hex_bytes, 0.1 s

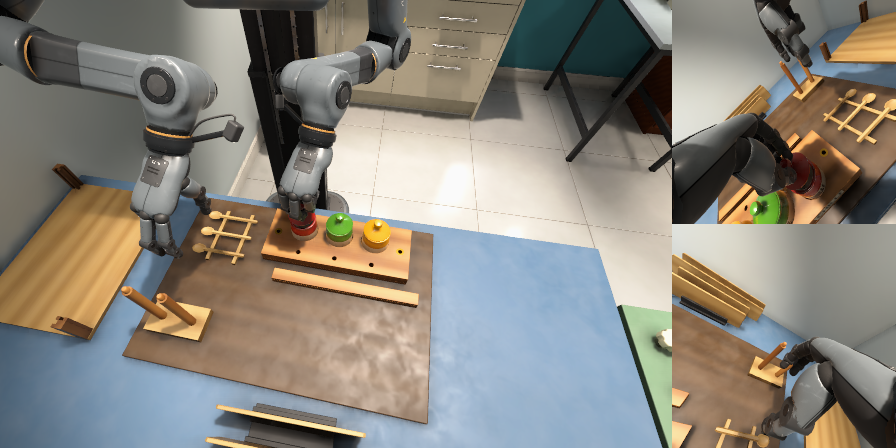R -247 447 288, 0 100 0, -41 0 -91, 72, tips 17 2 124, 28 91 124, 6 91 125, -13 40 67. L -70 504 377, 1 100 0, 38 0 92, 9, tips 17 -33 124, 25 -60 124, 6 -57 125, -14 -43 56. Base. Camera 631, 0 83 55, 100 0 0

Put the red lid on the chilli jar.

8008008008008008003EF80080080080080080080080080080080080080480A821800800800FFF800800800800800800800800800800800800800800800
